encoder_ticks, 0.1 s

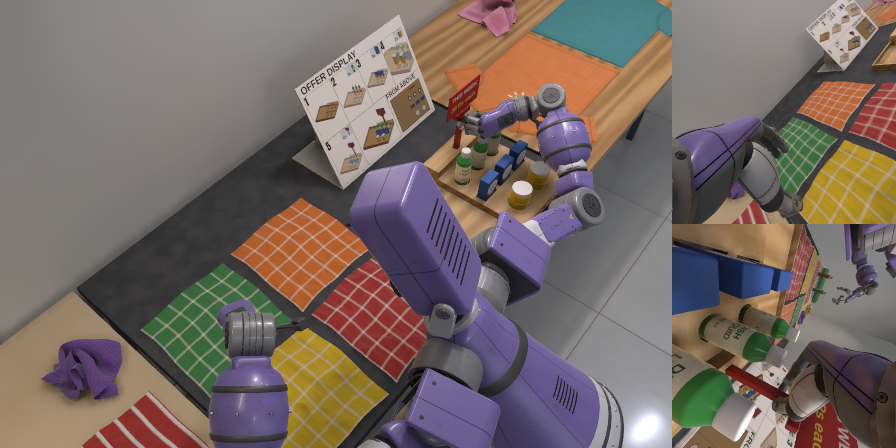R joints 157 128 -86 78 132 -88 -147, 274 -645 151, 91 -26 -33, 24 97 -9, 2, tips 16 34 124, 16 58 125, 6 45 62, -10 43 55. L joints 140 64 -65 122 102 -84 24, 441 166 224, 0 0 -100, -78 63 0, 62, tips 15 -8 124, 24 -85 125, 6 -86 126, -10 -40 66. Torso joints 274. Base. Camera 30 623 1256, 28 -57 -77, -91 -41 -3
3836,3500,1074,2936,3550,1047,379,2,16,34,124,16,58,125,6,45,62,-10,43,55,3639,2775,1312,3432,3206,1093,2322,62,15,-8,124,24,-85,125,6,-86,126,-10,-40,66,274,0,0,2048

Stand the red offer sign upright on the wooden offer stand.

3828,3503,1067,2935,3558,1054,368,0,17,46,121,17,46,121,6,45,62,-10,43,55,3640,2775,1313,3432,3206,1092,2322,63,15,-8,124,24,-85,125,6,-86,126,-10,-40,66,274,0,0,2048
